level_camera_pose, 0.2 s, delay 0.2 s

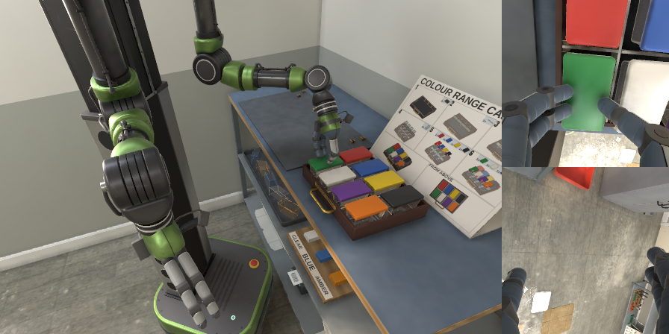R -140 469 262, 33 83 -45, 50 -56 -67, 126, tips 0 -75 146, 12 74 147, -12 74 147. L 191 553 756, 0 100 0, 30 0 -95, 27, tips 0 22 145, 12 -22 147, -12 -22 147. Base. Camera 643, -5 60 79, 100 9 0
R465617315533583455550444433126t500500500i500500500m500500500 L548638439500600500530500405027t500500500i500500500m500500500 B500500500

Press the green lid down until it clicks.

R465617316 L547643439500600500530500405024t500498500i500502500m500502500
